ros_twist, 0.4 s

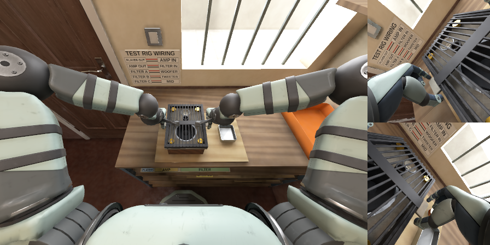R 478 -121 135, 0 1 -100, 100 1 0, 31, tips 13 8 105, 12 68 105, 5 37 63, -9 34 56. L 476 99 136, -1 1 -100, -100 -1 1, 30, tips 13 -10 104, 12 -69 106, 5 -37 63, -9 -34 56. Base. Head 0 55. Camera 128 -1 635, 57 0 -82, 0 -100 0

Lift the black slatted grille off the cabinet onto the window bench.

right_twist: {linear: {x: 0.000, y: 0.001, z: -0.011}, angular: {x: 0.00, y: 0.00, z: 0.00}}
right_gripper: {position: 0.008}
right_thumb: {thumb_x: 0.000, thumb_y: 0.000, thumb_z: 0.000}
right_index: {index_x: -0.001, index_y: -0.007, index_z: 0.001}
right_middle: {middle_x: 0.000, middle_y: 0.000, middle_z: 0.000}
right_ring: {ring_x: 0.000, ring_y: 0.000, ring_z: 0.000}
left_twist: {linear: {x: 0.000, y: -0.001, z: -0.008}, angular: {x: 0.00, y: 0.00, z: 0.00}}
left_gripper: {position: 0.007}
left_thumb: {thumb_x: 0.000, thumb_y: -0.012, thumb_z: -0.002}
left_index: {index_x: 0.002, index_y: 0.021, index_z: -0.004}
left_middle: {middle_x: 0.000, middle_y: 0.000, middle_z: 0.000}
left_ring: {ring_x: 0.000, ring_y: 0.000, ring_z: -0.003}
cmd_vel: {linear: {x: 0.000, y: 0.000}, angular: {z: 0.000}}
head: {pan: 0.00, tilt: 0.00}
